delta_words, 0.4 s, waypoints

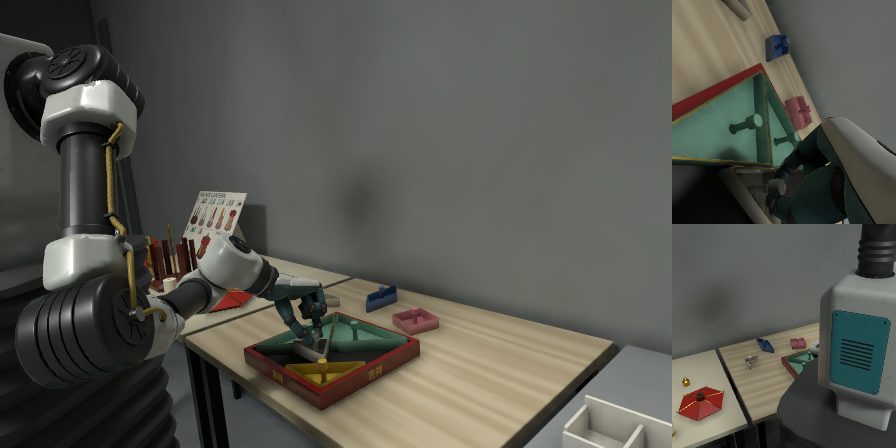R -71 342 789, 38 91 -14, 61 -13 79, 4, tips 15 31 124, 16 57 126, 7 45 63, -10 43 56, -22 42 51. Base. Camera 408, -2 17 99, 100 9 0

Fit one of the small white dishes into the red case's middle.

R right 1 down 9 away 2 close 4t501513496i502488495m500500500r500500500l500500500
